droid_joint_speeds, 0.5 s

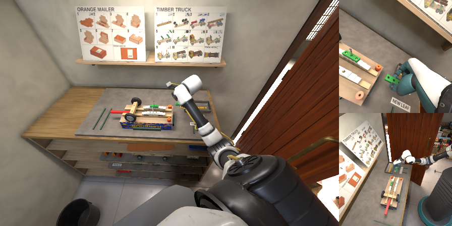R joints 20 31 107 15 -93 41, 502 -410 190, 5 11 -99, 82 -57 -2, 6, tips 15 32 124, 16 60 125, 7 45 63, -10 42 56, -22 42 51. Torso joints 445. Base. Head -33 46. Camera 59 -50 689, 59 -37 -72, -54 -84 0

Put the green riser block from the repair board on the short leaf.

[0.37, -0.81, -0.27, -0.80, -0.09, -0.26, 1.00, 0.000, 0.000, 0.000, 0.000, 0.000, 0.000, 0.000, 0.000, 0.000, 0.000, 0.000, 0.000, 0.000, 0.000, 0.000, 0.000, 0.000, 0.000, 0.000, 0.00, 0.00]
